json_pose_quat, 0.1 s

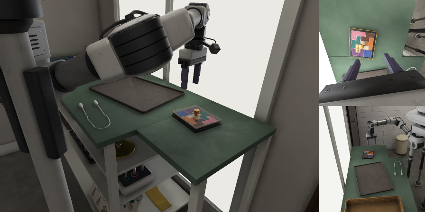R 557 -382 167, -1 0 -100, -92 39 1, 70. Base. Camera -143 -457 403, 87 23 -43, 27 -96 3
{"arm": {"position": [0.557, -0.382, 0.167], "rotation": [0.002, 0.553, -0.833, -0.003], "gripper": 0.070}, "base": [0.000, 0.000, 0.000]}

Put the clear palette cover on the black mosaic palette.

{"done": true}
